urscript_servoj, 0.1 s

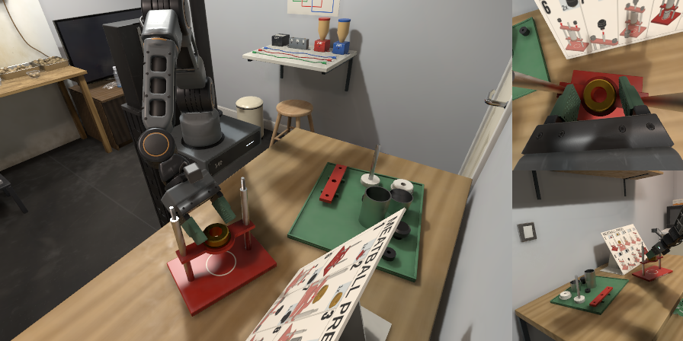R joints 51 27 107 79 35 68, 485 -351 127, 76 -5 -65, -5 -100 1, 64. Torso joints 476. Base. Camera 811 -605 545, -52 62 -58, 78 62 -4
servoj([0.8822, 0.4649, 1.8626, 1.3721, 0.6043, 1.1916])
rq_move(82)
set_torso([0.476])
set_base([0.000, 0.000, 0.0000])

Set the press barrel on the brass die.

servoj([0.9290, 0.3612, 1.9440, 1.3233, 0.6363, 1.2196])
